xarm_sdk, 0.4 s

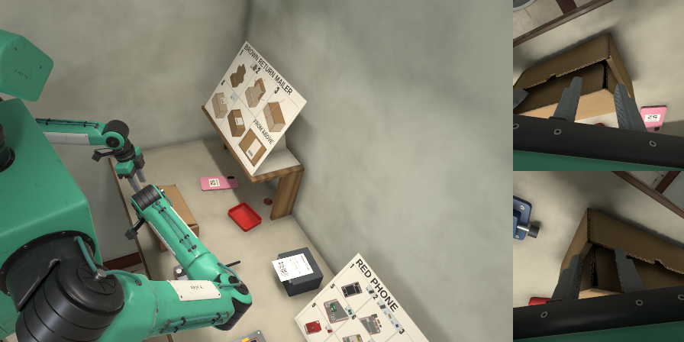R 420 149 92, 27 14 -95, -45 89 0, 40. L 436 331 140, 20 -21 -96, 72 70 0, 40. Camera 46 -576 1106, 54 52 -67, 77 -63 13
right.set_servo_cartesian([419.8, 149.1, 91.6, 179.8, 17.4, -153.4])
right.set_gripper_position(307)
left.set_servo_cartesian([436.0, 331.4, 140.4, -179.9, 17.1, 134.3])
left.set_gripper_position(308)

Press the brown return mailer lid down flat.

right.set_servo_cartesian([421.5, 149.0, 87.0, 179.6, 17.4, -153.4])
right.set_gripper_position(304)
left.set_servo_cartesian([472.1, 299.5, 177.9, -180.2, 17.0, 133.7])
